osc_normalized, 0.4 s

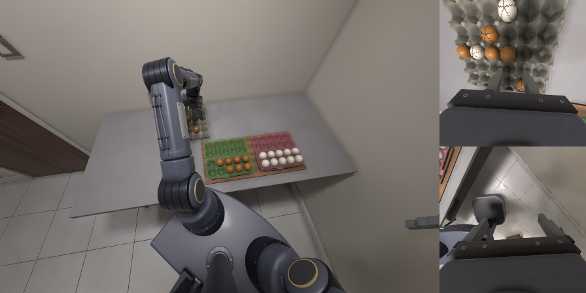R 326 -396 1156, 0 0 -100, 0 -100 0, 110. L 456 554 915, -14 17 -97, 62 -75 -22, 44. Base. Head 35 58. Camera 28 40 1567, 43 30 -85, 57 -82 0

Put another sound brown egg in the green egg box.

[0.000, 0.002, 0.001, 0.000, 0.000, 0.000, -1.00, 0.004, 0.203, -0.123, -0.010, -0.004, 0.099, 0.21, 0.000, 0.000, 0.000, 0.000, 0.000]
